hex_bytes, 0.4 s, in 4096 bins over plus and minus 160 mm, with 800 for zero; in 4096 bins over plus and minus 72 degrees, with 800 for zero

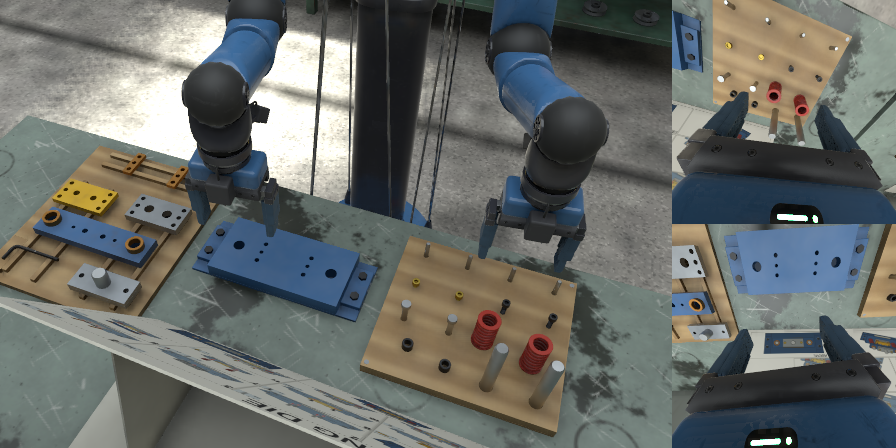R -139 657 581, 0 100 0, 98 0 -22, 94. L 267 658 521, 0 100 0, 98 0 -22, 94. Base. Camera 842, 1 75 66, 100 -1 0

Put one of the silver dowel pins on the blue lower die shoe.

8008008008008008000008048017FA8008008000007EF7FD7FF
